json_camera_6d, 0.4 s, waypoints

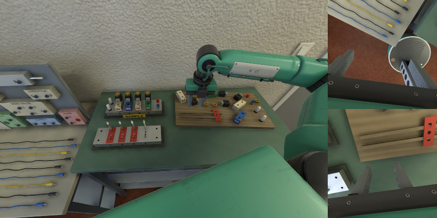R 142 -24 566, 0 66 75, 100 0 0, 44. L -533 117 251, 0 66 75, 94 -26 23, 110. Base. Head -20 49. Camera 556, 0 -66 -75
{"right": {"position": [0.142, -0.024, 0.566], "rotation": [0.001, -0.753, 0.658, 1.000, 0.000, -0.002], "gripper": 0.044}, "left": {"position": [-0.533, 0.117, 0.251], "rotation": [-0.343, -0.706, 0.620, 0.939, -0.259, 0.225], "gripper": 0.110}, "base": [0.000, 0.000, 0.000], "head": [-0.350, 0.849]}

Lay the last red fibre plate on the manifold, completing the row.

{"right": {"position": [0.253, -0.031, 0.608], "rotation": [0.026, -0.752, 0.659, 1.000, 0.014, -0.023], "gripper": 0.044}, "left": {"position": [-0.533, 0.117, 0.251], "rotation": [-0.343, -0.706, 0.619, 0.939, -0.258, 0.227], "gripper": 0.110}, "base": [0.000, 0.000, 0.000], "head": [-0.349, 0.849]}
